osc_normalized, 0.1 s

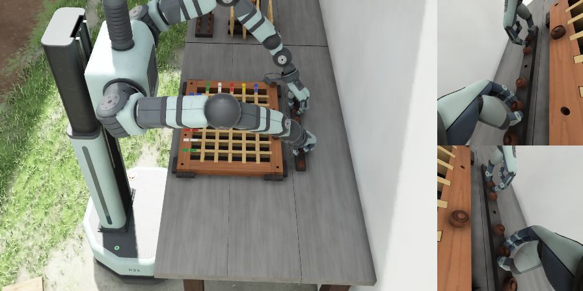R 613 -81 26, -1 1 -100, 76 65 0, 17, tips 13 25 104, 20 55 105, 5 54 104, -8 34 53. L 613 122 26, 0 -1 -100, -77 64 0, 16, tips 12 -25 104, 20 -54 105, 5 -53 104, -8 -34 54. Base. Camera 369 -1045 1160, -2 65 -76, 100 4 1

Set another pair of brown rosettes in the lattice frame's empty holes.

[-0.001, 0.000, 0.025, 0.000, 0.000, 0.000, 0.96, 0.006, 0.020, -0.006, -0.002, -0.006, 0.001, 0.000, -0.008, 0.000, 0.000, 0.000, -0.008, 0.000, 0.000, 0.028, 0.000, 0.000, 0.000, 0.99, -0.002, 0.003, 0.009, 0.000, 0.000, 0.000, 0.000, 0.000, 0.000, 0.000, 0.000, 0.000, 0.000, 0.000, 0.000]
